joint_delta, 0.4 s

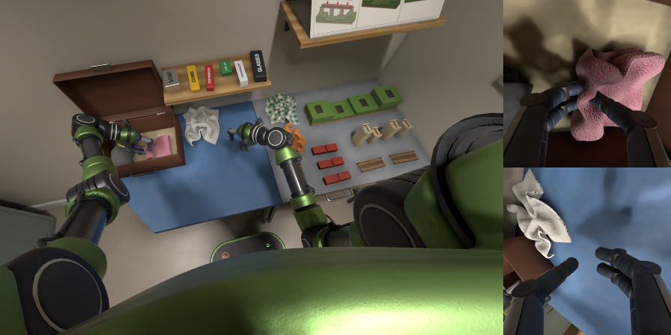R joints -5 -6 107 56 -51 122, 544 -59 101, 36 39 -85, -57 -63 -53, 22, tips 0 -20 145, 12 19 147, -12 19 147. L joints 22 39 42 50 -102 69, 638 326 39, 0 -23 -97, 0 -97 23, 4, tips 0 10 142, 12 -10 145, -12 -12 145. Torso joints 656. Base. Camera 92 -13 839, 40 -10 -91, -24 -97 0

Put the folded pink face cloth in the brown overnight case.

R500501499500500500499t500500500i500500501m500500499 L486485526482512513496t500480489i500517492m500518492 B500500500
